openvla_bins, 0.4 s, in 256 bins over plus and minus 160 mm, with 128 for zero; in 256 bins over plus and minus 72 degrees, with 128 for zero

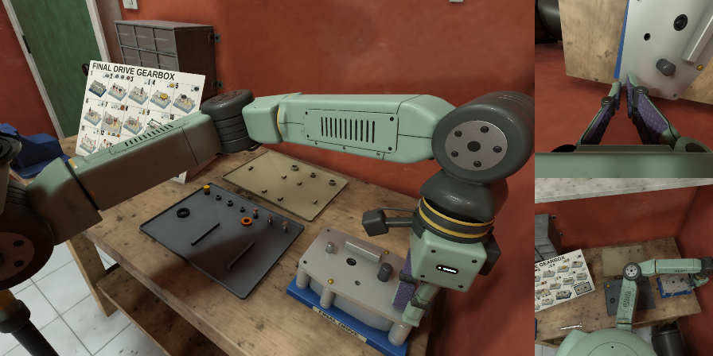R 194 174 363, 1 86 51, 38 -48 79, 9. Base. Camera 432, 4 -84 -54

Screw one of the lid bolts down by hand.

128 128 128 127 125 127 37 128 128 128
